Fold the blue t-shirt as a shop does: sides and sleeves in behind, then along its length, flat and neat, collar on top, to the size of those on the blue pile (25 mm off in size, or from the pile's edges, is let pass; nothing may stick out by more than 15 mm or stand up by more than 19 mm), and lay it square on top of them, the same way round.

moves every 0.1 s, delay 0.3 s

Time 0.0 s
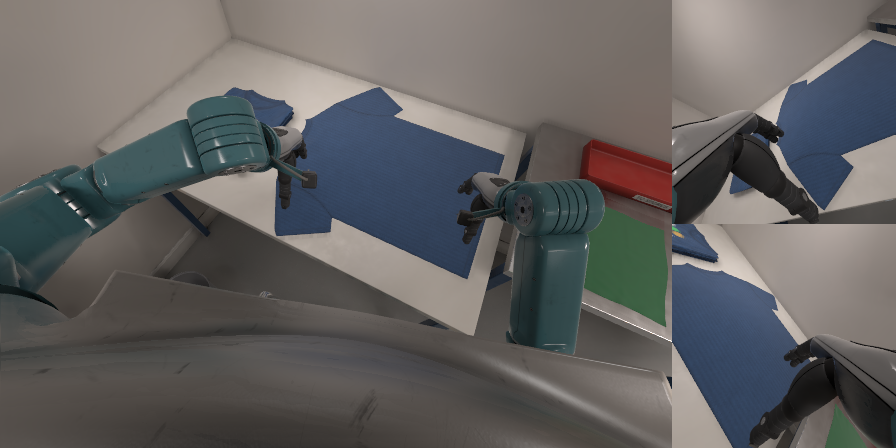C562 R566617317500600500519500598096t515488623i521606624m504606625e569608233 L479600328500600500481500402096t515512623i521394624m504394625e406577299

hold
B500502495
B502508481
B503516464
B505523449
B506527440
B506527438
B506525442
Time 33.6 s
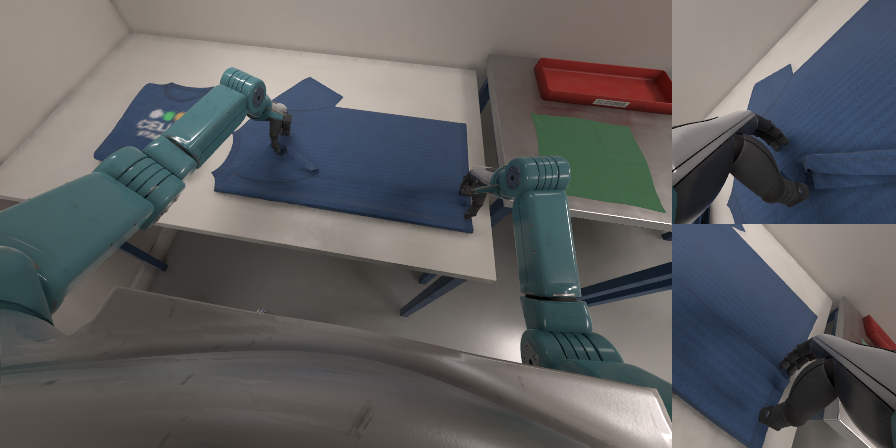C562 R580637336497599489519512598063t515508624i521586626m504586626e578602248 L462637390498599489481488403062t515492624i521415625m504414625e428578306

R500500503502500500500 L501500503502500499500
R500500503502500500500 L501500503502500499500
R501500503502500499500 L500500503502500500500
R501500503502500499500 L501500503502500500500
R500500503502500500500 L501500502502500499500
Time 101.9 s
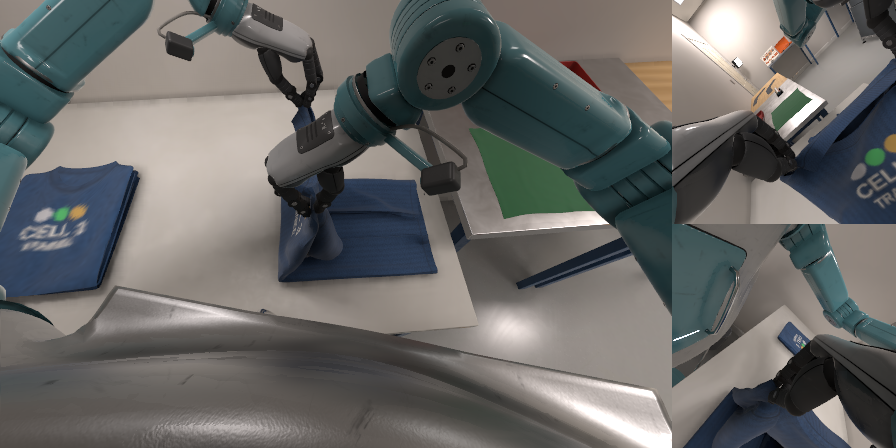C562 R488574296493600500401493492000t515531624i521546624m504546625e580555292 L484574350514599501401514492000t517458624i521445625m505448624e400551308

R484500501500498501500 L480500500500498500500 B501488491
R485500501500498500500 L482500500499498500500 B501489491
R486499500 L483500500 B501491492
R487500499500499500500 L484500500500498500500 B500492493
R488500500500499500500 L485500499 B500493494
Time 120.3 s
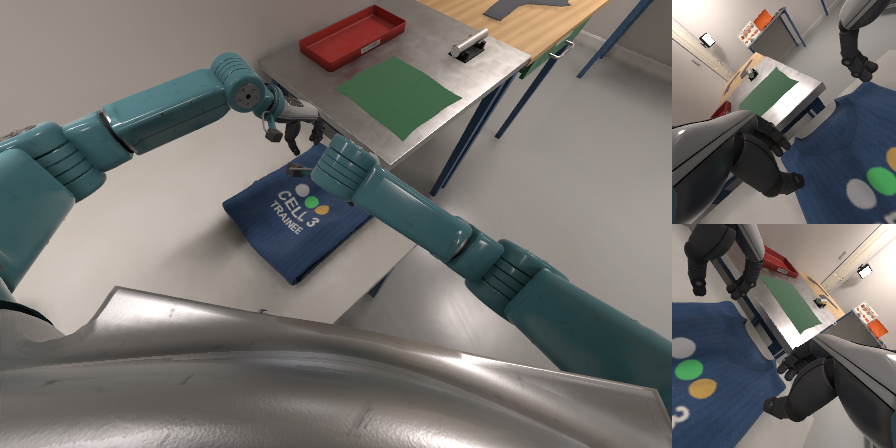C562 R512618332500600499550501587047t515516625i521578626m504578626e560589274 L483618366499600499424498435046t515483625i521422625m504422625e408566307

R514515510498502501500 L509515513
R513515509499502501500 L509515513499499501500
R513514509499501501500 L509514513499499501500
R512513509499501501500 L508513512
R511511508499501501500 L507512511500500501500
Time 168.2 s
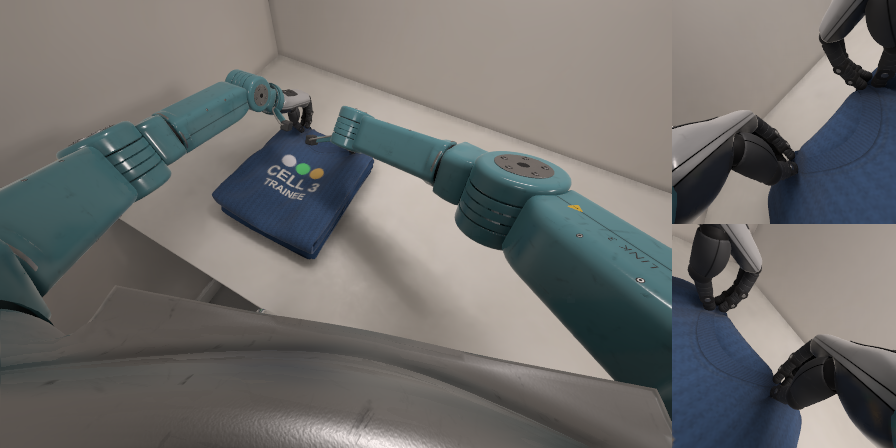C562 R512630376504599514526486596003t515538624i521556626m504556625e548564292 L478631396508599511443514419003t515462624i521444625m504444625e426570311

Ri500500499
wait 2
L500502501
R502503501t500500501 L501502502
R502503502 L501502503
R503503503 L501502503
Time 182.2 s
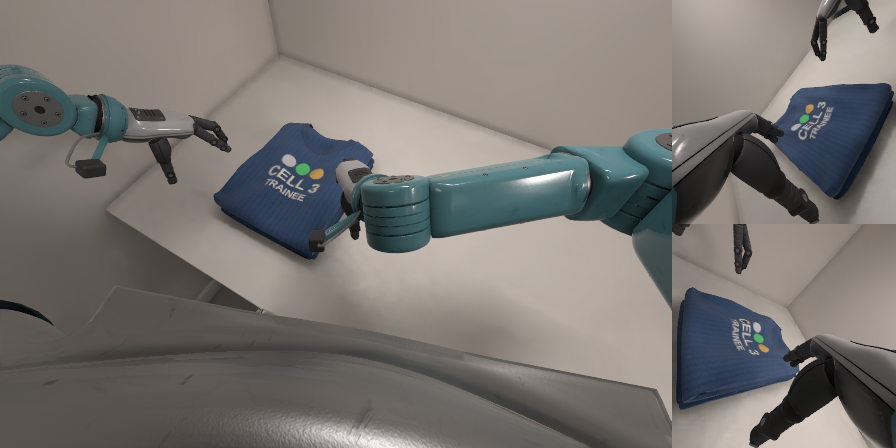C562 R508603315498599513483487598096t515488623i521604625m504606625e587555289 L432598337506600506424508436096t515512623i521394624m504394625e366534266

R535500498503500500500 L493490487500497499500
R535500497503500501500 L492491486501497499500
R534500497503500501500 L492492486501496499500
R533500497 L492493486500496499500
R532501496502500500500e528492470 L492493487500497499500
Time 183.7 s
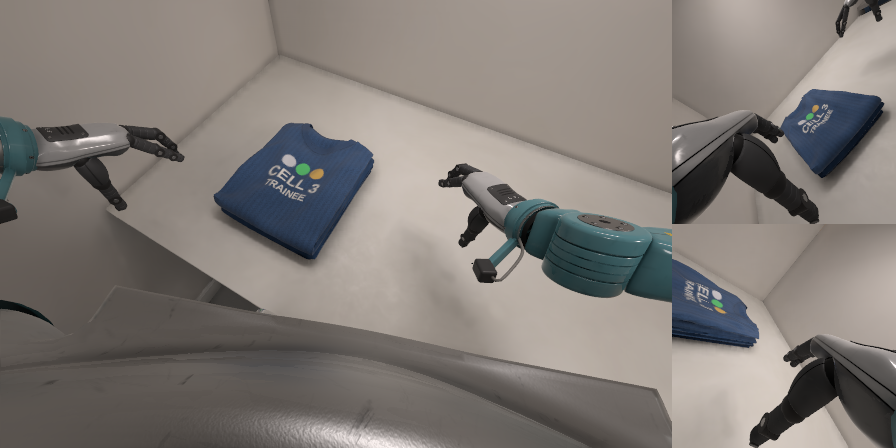C562 R554603310496597525483475595096t515488623i521604625m504606625e627546248 L421588318509599511436514425096t515512623i521394624m504394625e367511241

hold
hold
hold
hold
hold
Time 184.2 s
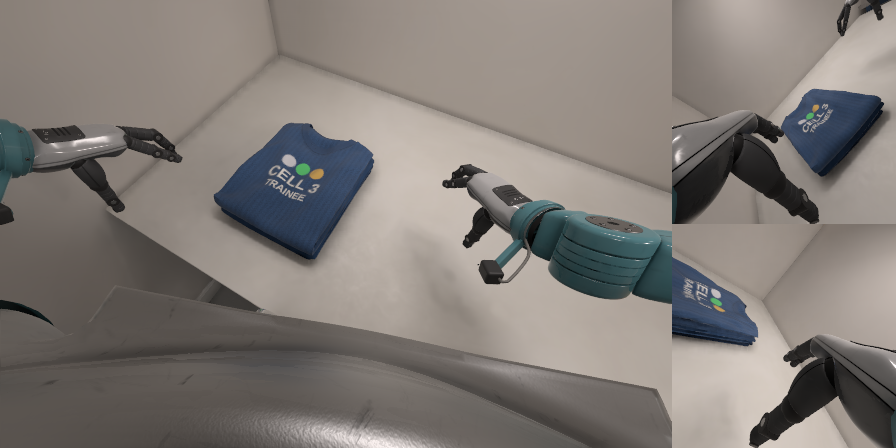C562 R555603310496597525483475595096t515488623i521604625m504606625e628546247 L421587318509599511436514424096t515512623i521394624m504394625e367511241

hold
hold
hold
hold
hold
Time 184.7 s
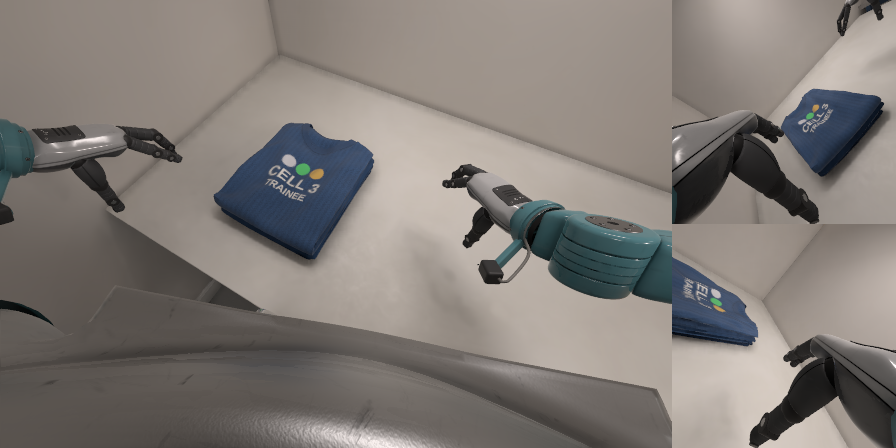C562 R555603310496597525483475595096t515488623i521604625m504606625e628546247 L421587318509599511436514424096t515512623i521394624m504394625e367511241

done
